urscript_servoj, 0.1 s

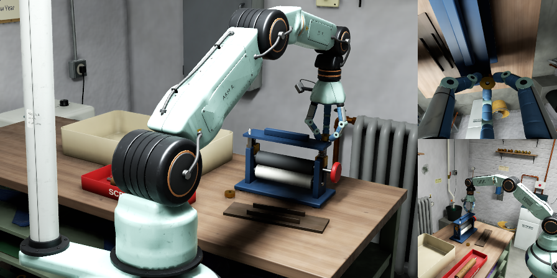R joints 13 49 52 1 75 36, 640 -148 183, 0 0 -100, 66 -75 0, 23, tips 0 -19 146, 17 10 146, -17 9 146. Torso joints 320. Base. Camera -835 -469 638, 87 39 -30, 41 -91 0
servoj([0.2285, 0.8484, 0.9085, 0.0173, 1.3156, 0.6222])
rq_move(213)
set_thumb([0.000, -0.019, 0.146])
set_index([0.017, 0.010, 0.146])
set_middle([-0.017, 0.009, 0.146])
set_torso([0.320])
set_base([0.000, 0.000, 0.0000])

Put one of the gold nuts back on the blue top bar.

servoj([0.2284, 0.8489, 0.9103, 0.0175, 1.3131, 1.0934])
rq_move(240)
set_thumb([0.000, -0.007, 0.140])
set_index([0.003, 0.002, 0.138])
set_middle([-0.003, 0.000, 0.138])
set_base([0.000, 0.000, 0.0003])
